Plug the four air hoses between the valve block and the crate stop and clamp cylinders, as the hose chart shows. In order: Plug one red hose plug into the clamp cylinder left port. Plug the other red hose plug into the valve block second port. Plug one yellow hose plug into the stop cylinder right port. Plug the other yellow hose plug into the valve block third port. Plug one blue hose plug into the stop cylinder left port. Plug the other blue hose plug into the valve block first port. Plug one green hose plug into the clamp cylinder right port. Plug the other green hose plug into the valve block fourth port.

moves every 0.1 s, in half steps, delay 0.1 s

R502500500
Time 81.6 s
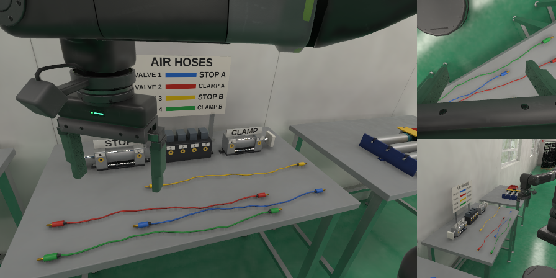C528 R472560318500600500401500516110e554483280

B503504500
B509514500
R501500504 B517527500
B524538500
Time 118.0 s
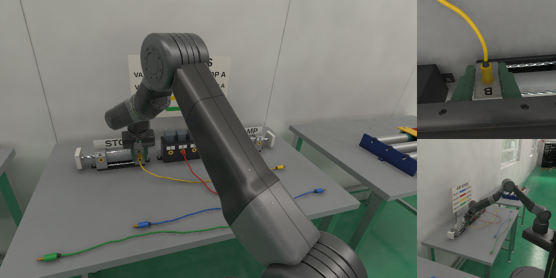C528 R443634443492597525405500468032e487524363

R510450490500514500500
R521442490500518500500
R540452495500522500500
R561470501500524500500
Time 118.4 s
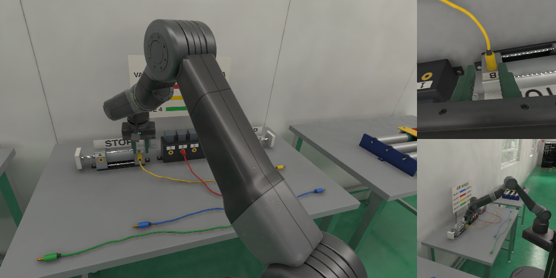C528 R446624441495597525402500479032e490519360

R582486506500526500500
R597496511500528500500
R606500514500528500500
R608500513500530500500
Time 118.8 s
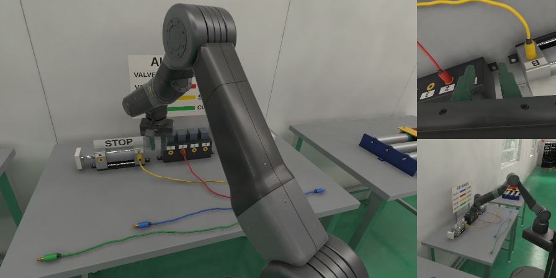C528 R465622443500597526400500500032e498513360

R608500511500530500500
R610500511500530500500
R610500511500530500500
R608500511500530498500
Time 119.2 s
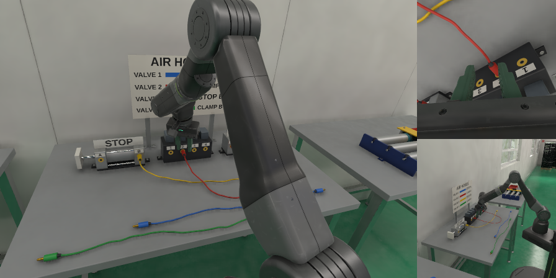C528 R486622446505597525402500520032e508509362

R608498511500530498500
R608498511502530500500
R608500511502530500500
R608500511500528500500
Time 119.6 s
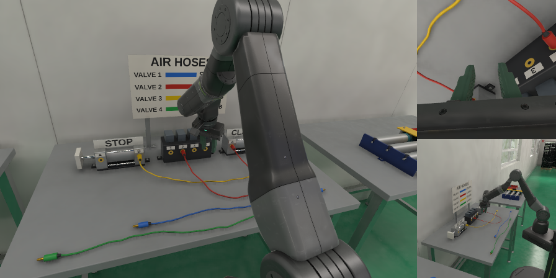C528 R513622449511597523410500545032e518507365

R607500509500528498500
R607500509500530498500
R608500511500530500500
R608500511500530500500
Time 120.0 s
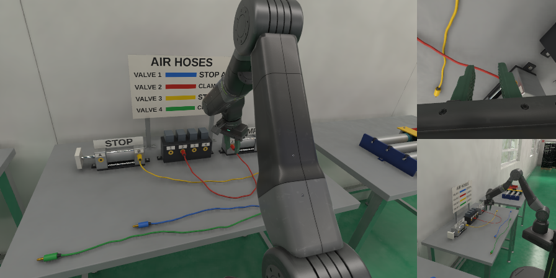C528 R534623451516597520421500561032e528507368

R607502509500530500500
R606502512502530498500
R606506512502530498500
R605514510500530500500
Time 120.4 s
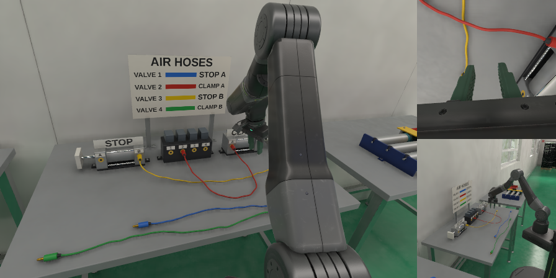C528 R560624455521597516439500580032e538509373

R601522508500528500500
R591526508500526500500
R574524507500522498500
R554520505500516498500
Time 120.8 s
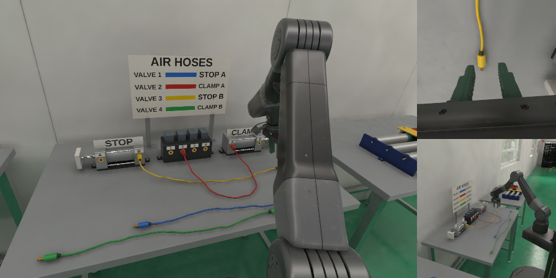C528 R582629457523597510458500591032e549515379

R531512503502510500500
R514504500
hold
hold
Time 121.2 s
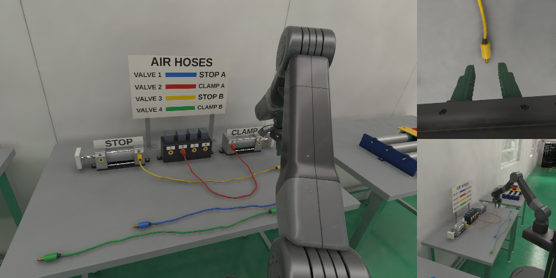C528 R588632457524597509463500593032e553518382

R498498498
hold
hold
R498498498
hold
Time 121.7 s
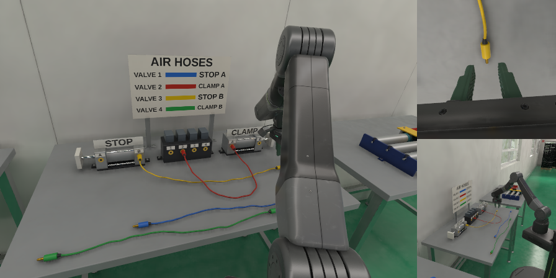C528 R588631457524597510463500593032e553518382

R498498498
hold
hold
R500514498
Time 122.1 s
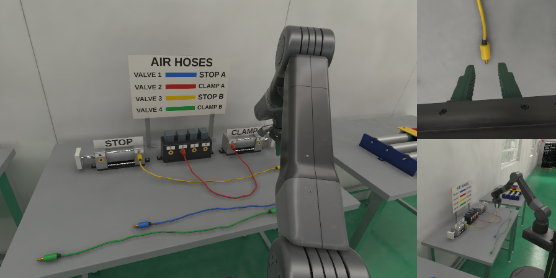C528 R587631457524597510463500593032e553518382

R502530498
R502544498
R502548498
R500542498
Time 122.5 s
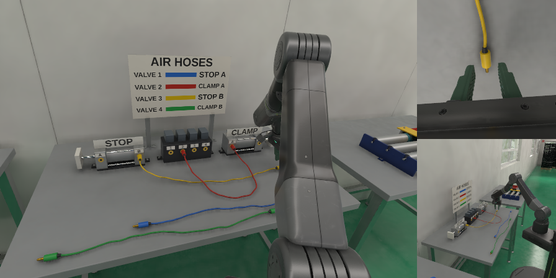C528 R587639457524597510463500593032e553521384

R499534496
R499518496
hold
hold
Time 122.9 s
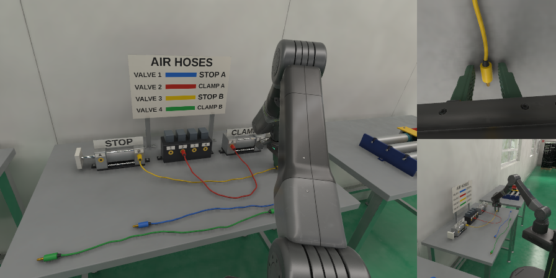C528 R587645457524597510463500593032e553525387

R500498498500502500468
hold
hold
hold
hold
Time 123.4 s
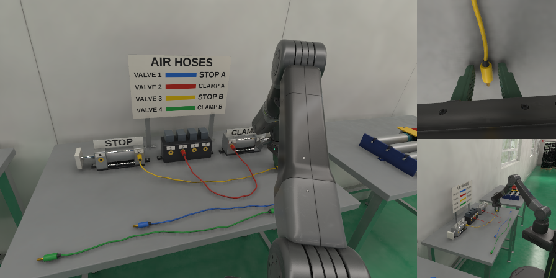C528 R587645457524597509464500593027e553525387

hold
hold
hold
R496480499500494500500
R487458498500488500500
